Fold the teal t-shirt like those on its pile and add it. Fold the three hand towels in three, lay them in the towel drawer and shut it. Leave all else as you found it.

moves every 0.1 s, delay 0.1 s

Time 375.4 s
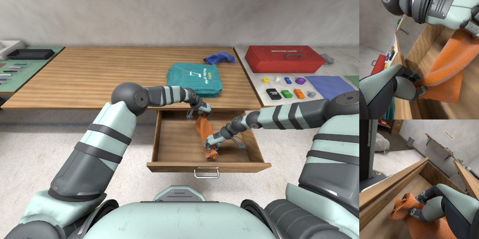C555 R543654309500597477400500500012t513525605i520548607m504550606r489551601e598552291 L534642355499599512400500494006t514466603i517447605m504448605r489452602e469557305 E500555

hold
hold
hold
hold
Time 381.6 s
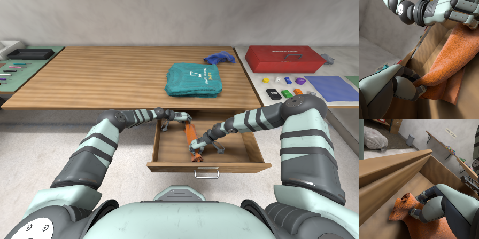C555 R524668309500597477400500500012t513525605i520548607m504550606r489551601e586565302 L512664357541591513409541494005t514465602i517447606m503448605r489452602e442588307 E500555

L497501499
hold
hold
hold
R499502499 L500500499499500505500
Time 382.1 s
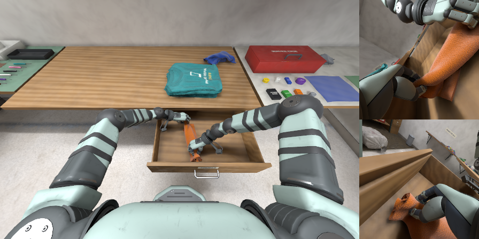C555 R523669309500597477400500500012t513525605i520548607m504550606r489551601e584566303 L510665357539591513408540495005t514465602i517447605m503448605r489452602e442587307 E500555

R499506500e499509501 L501501499499500510500
R499508500 L501502499500500512500
R500508500 L500503499500500512500t502478489
R499508500 L499502500500500512500
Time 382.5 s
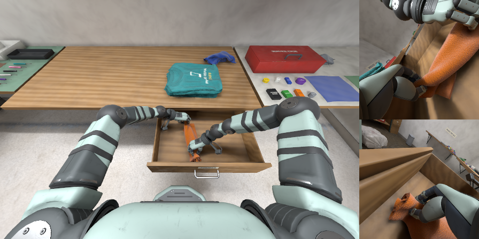C555 R522671310500597477400500500012t513525605i520548607m504550606r489551601e584568303 L510666357528595512404529495005t514465602i517447605m503448605r489452602e445582308 E500555

R499508499 L500502499499500512500
R500508499 L501502499499500511500
R501508500 L502502499499500510500
R501508500 L502502499500500509500
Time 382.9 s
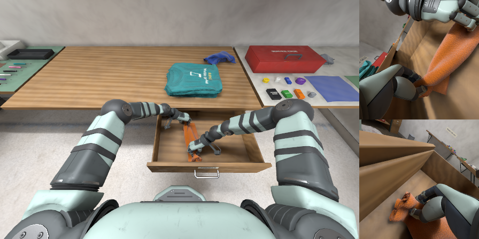C555 R522674310500597477400500500012t513525605i520547607m504550606r489551601e583571303 L510668357511599511401512494005t514466603i517448605m503448605r489453602e451576309 E500555

R501509500r500498500 L502502499500500508500
L500501500500500506500
Lt502476488
R502507499r500498500
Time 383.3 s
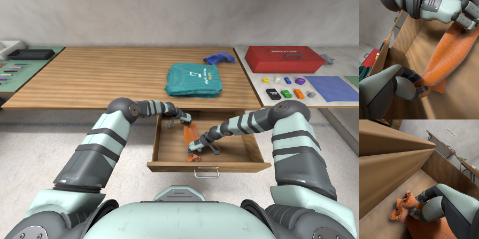C555 R522676311499597478400499500011t513525605i520547607m504549605r490550601e582572304 L510669358500599510400500495005t514466603i517448605m503449605r489453602e457575309 E500555

hold
L500499499
Rt503530488i496481492m500492497
Rt501520494i497489495m499495498r500499500
Rt500506499i498502499m499501500r500503501
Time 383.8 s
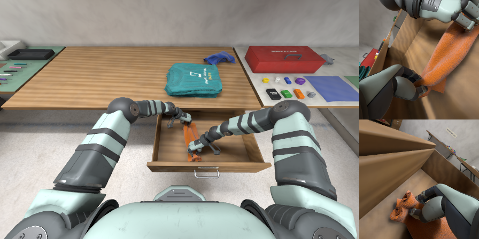C555 R522676311499597478400499500012t513524605i520548607m504550605r490549601e582572304 L510669358499599510400500495005t514466603i517448605m503449605r489453602e457574309 E500555

Rt499500499i498508499m499505500r500505501
Ri498506498m500505500r500506501
Rt499502499m500504500r500506501
Rr499506501
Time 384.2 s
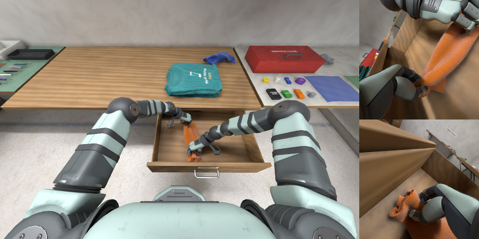C555 R522676311500597478400500500020t514522604i518556605m503554604r490552601e582572304 L510669357499599510400500495005t514466603i517448605m503449605r489453602e457574309 E500555

Rr499503501
Rt500508498i500495499m500499500r500498501
Rt500515496i500491498m500496499r500497501
Rt501522493i500487497m500494499
hold
Rt501518494i500491497m500496499r500500501
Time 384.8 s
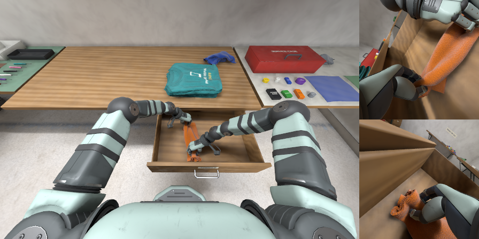C555 R522676311499598478400499500016t513525604i517554605m503553604r490551601e583572304 L510669357499599510400500495005t514466603i517448605m503449605r489453602e457574309 E500555

Rt501508498i500497499m500501500r500503501
Rt500498500i500503500m500504501r500507501
Rt499495501i500504501m500505501
Rt499495500i501504500m500505501r499508501
Rt499496500m500505501r499508501
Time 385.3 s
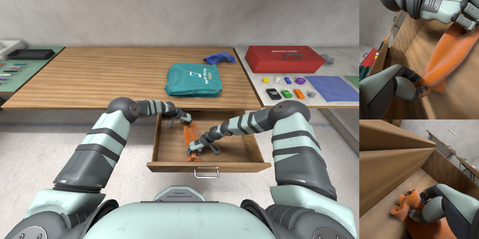C555 R522676311499598478400499500023t513521605i517558605m503556604r490554601e583572304 L510669357499599510400500495005t514466603i517448605m503449605r489453602e457574309 E500555

Rr499508501
Ri500501500m500505501r499508501
Rt499495500i500505500m500509501r499512501
Ri500506501m500509502r499512501
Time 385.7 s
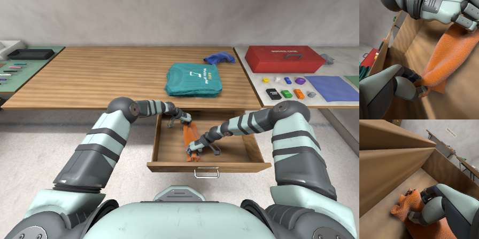C555 R522677311499598478400499500028t513518604i518560605m503559604r490558601e583573304 L510669357499599510400500495005t514466603i517448605m503449605r489453602e457574309 E500555

R500504498t500495500m500509502r499512501
Ri500503500
Rt500494500i500505500m501509502r499512501
Rt500494500i499505500m501510502r499511501
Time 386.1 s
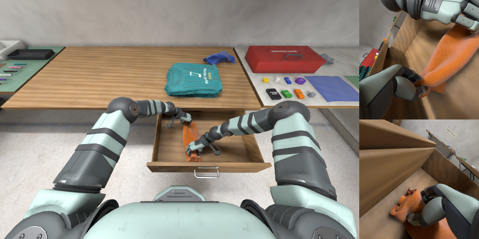C555 R522677311499598478400499500039t512514604i518566606m503565605r490566601e583573304 L510669357499599510400500495005t514466603i517448605m503449605r489453602e457574309 E500555

Rt500494500i500502500r499510501
Rm500508501r499509501
Rt501494500i500502500m500510501r498511500
R500505497t501496500i500501500m500507501r498508500
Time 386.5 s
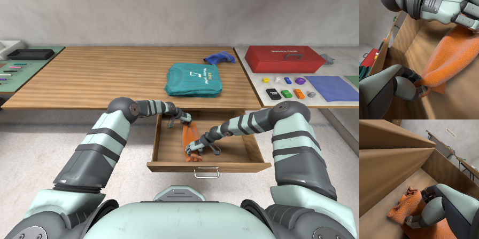C555 R522677311499598478400499500050t512508604i518569606m504571605r490573602e583573304 L510669357499599510400500495005t514466603i517448605m503449605r489453602e457574309 E500555

Rt501494499i500504499m500509500r498510499
Rt500493499i500506499m500510500r498510499
Rt500493499i500507499r498510499
Rt500495500r498507500
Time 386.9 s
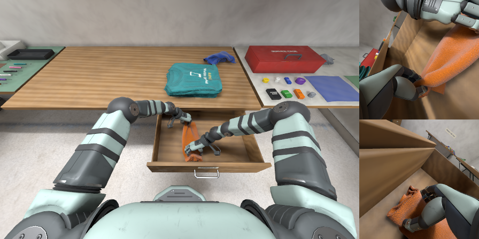C555 R522677311498598478400498500066t513500604i518577605m504580605r490581601e583573304 L510669357499599510400500495005t514466603i517448605m503449605r489453602e457574309 E500555

Rt500494500i500506500m500508500r498508499
Rt500495500i500505500r498508499
Rr498506499
Rt500501500m500502501r498503500
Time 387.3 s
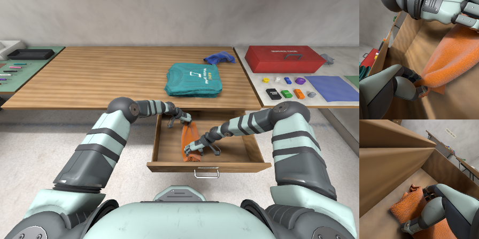C555 R522677311498598478400498500077t513495604i518583605m504586604r490586601e583573304 L510669357499599510400500495005t514466603i517448605m503449605r489453602e457574309 E500555

Rt500504501i500500501m499500502r498501500
Rt500504501i500499501m499499502r498500501
Ri500498501m499498502r498499501
Rt500504501m500500501r499498501
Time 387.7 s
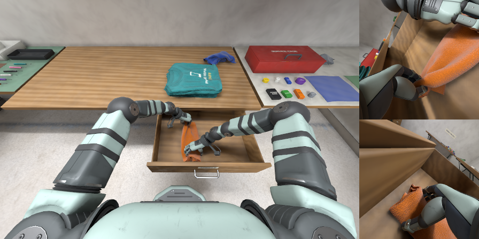C555 R522677311498598478400498500074t513498604i518583605m503585605r489585602e583573304 L510669357499599510400500495005t514466603i517448605m503449605r489453602e457574309 E500555

Rt500511501i500494501m500497500r500494500
R501500498t501519500i500489501m500495500r500494500
R501492498t501522499i500487501m500493500r500494500
R500486498t501515498m500493500r500493501
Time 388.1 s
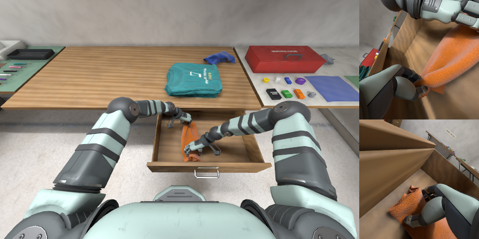C555 R522676310499597478400499500055t513511605i518576606m503581605r490581602e583573303 L510669357499599510400500495005t514466603i517448605m503449605r489453602e457574309 E500555

R499482498t500509498i500490499m500490500r500492500
R499481498t500502499m500491500r500491500
R498481499t499500500i500495499m500492500r500490500
R490485500500500498500i500497499m500494500r500489500
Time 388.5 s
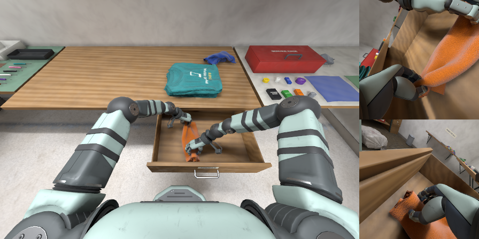C555 R522669310500597477400500500033t514522603i518565606m503570605r490571602e584567303 L510669357499599510400500495005t514466603i517448605m503449605r489453602e457574309 E500555

R478492499501500495500t499498501r500491500
R469499499501500493500t500489501i500504500m500500501r500502500e473499510
R468500499501500494500t500486500i500509500m500505500r500509500
R480500499501500496500t500485500i500511500m500508500r500512500
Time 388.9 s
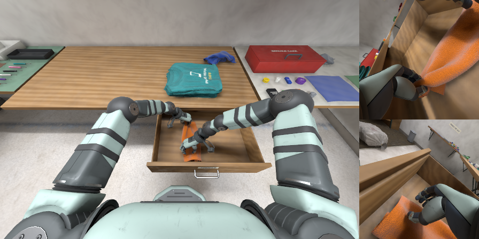C555 R513666310507597478400507500037t513516605i518565605m503567606r490565602e578563305 L510668357499599510400500495005t514466603i517448605m503449605r489453602e457573309 E500555

Rt500487500i500511500m500510500r500512500 L500499499
Rt500489500i500510500m500509500r500510500
R500499499i500506500 L500498499
Rt500497500
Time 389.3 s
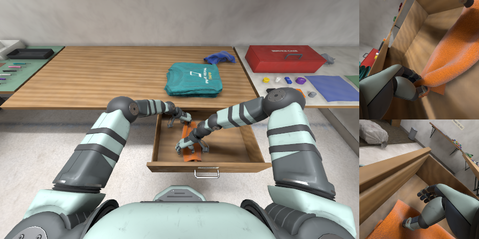C555 R510665310509597479400509500065t513501605i518579605m503578606r490579602e573563306 L510668357499599510400500495005t514466603i517448605m503449605r489453602e457573309 E500555

R499500499 L499499499
R500504499
R501509499500500499500i500499500r500499500
R501511499t500501500
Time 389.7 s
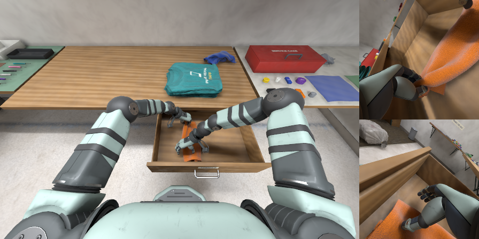C555 R510667310509597479400509500068t513499605i518580605m503580605r490580602e573563306 L510668357499599510400500495005t514466603i517448605m503449605r489453602e457573309 E500555

R500510499
R500510499
R500511499
R500511499
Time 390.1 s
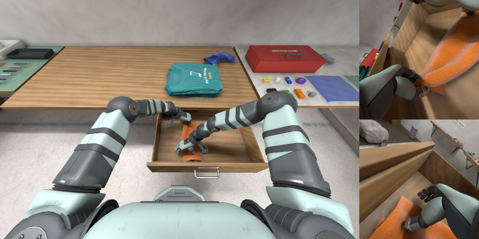C555 R510672310510597479401510500067t513500605i518579605m503580605r490580602e571568307 L510668357499599510400500495005t514466603i517448605m503449605r489453602e457573309 E500555

R500511500
R500511499
R500510499
R500507499
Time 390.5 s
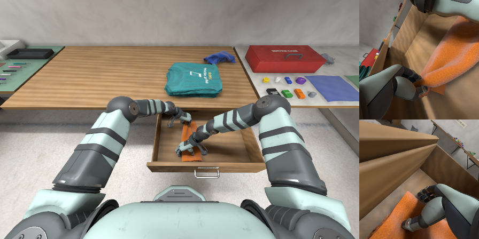C555 R510676310510597479401510500067t513499605i518579605m503580605r490580602e570571308 L510668357499599510400500495005t514466603i517448605m503449605r489453602e457573309 E500555

hold
hold
R500502499500500499500t499502500i500497500m500498500r500499500
Rt500503500i500499500m499500500r500496500
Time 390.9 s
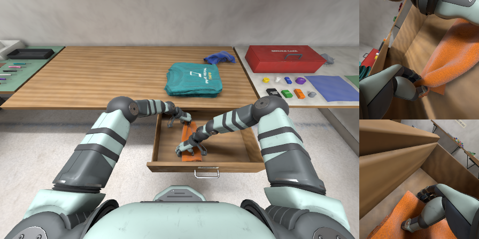C555 R510677310510597479400510500068t513498604i518579605m504579605r490579602e569572308 L510668357499599510400500495005t514466603i517448605m503449605r489453602e457573309 E500555

Rt500509501i500495501m500497500r500493500
Rt500521500i500489500m500494500r500493500
Rt501530498i500484500m500491500
Ri500487499m500491500r500496500
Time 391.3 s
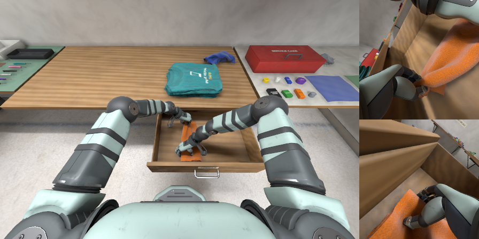C555 R510677310510597479401510500044t514514605i518567605m504574605r490573602e569572308 L510668357499599510400500495005t514466603i517448605m503449605r489453602e457573309 E500555

Rt499489500i500508500m499501501r500503500
Rt498478500r500504500
Rt498474499i500512500m500505500r499505500
Rt498482498i500504500m500505500r499504500
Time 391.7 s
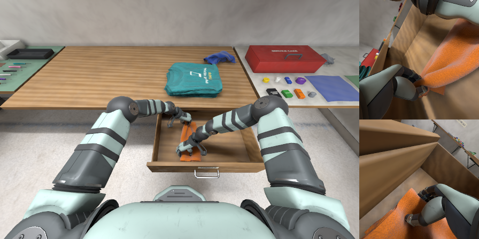C555 R510677310510597479401510500057t513504605i518574606m503571605r490575602e569572308 L510668357499599510400500495005t514466603i517448605m503449605r489453602e457573309 E500555

Rt499497499i500499500m500500501r500499500
Rt500506501i500496500m500498501r500497500
Rm500498500
Rt500507501i500497500r500497500
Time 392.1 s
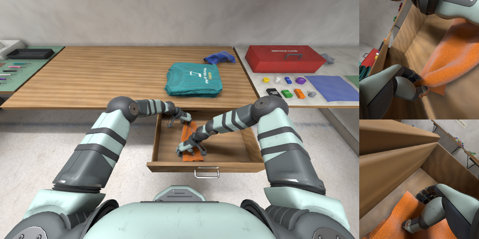C555 R509677310510597479401510500059t512500604i518573606m504572605r490573602e569572308 L510668357499599510400500495005t514466603i517448605m503449605r489453602e457573309 E500555

Rt500505500
hold
Rt500505500
Rt500506500i500497500m500498500r500497500
Rt500513500i500493500m500495500r500494500
Rt501522498i500488499m500492500r500494500
Rt502531493i500483496m500489498r500494500
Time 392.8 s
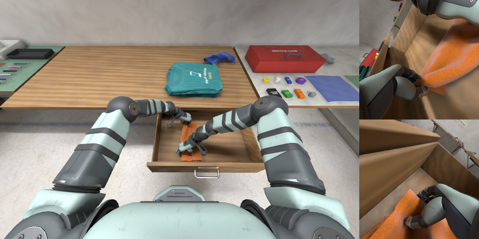C555 R510677310510597479401510500048t513508605i518568606m504570605r490569602e569572308 L510668357499599510400500495005t514466603i517448605m503449605r489453602e457573309 E500555

Rt501525494i500485497m500489499r500493500
Rt500513496m500491499r500490500
Rt500503500i500495500m500494500r500490500
Ri500495500m500495500r500492500
